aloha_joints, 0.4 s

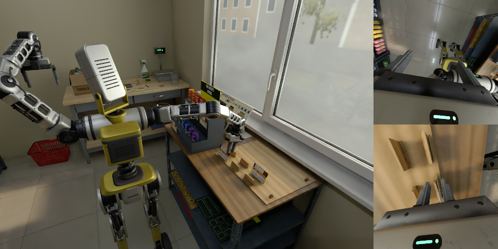R joints 70 126 -118 67 -57 72 106, -66 -660 94, -9 26 -96, -2 97 26, 27. L joints 8 146 26 85 -29 116 -159, 271 298 584, 0 0 -100, 0 -100 0, 110. Torso joints 465. Base. Camera -919 49 874, 80 -37 -48, -42 -91 0
[0.139, 2.554, 0.461, 1.486, -0.498, 2.022, -2.775, 1.00, 1.216, 2.199, -2.064, 1.162, -0.991, 1.258, 1.843, 0.25, 0.465, 0.000, 0.000, 0.000]

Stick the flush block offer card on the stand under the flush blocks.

[0.139, 2.555, 0.461, 1.486, -0.498, 2.022, -2.775, 1.00, 1.255, 2.200, -2.088, 1.164, -1.016, 1.250, 1.851, 0.25, 0.465, 0.000, 0.000, 0.000]
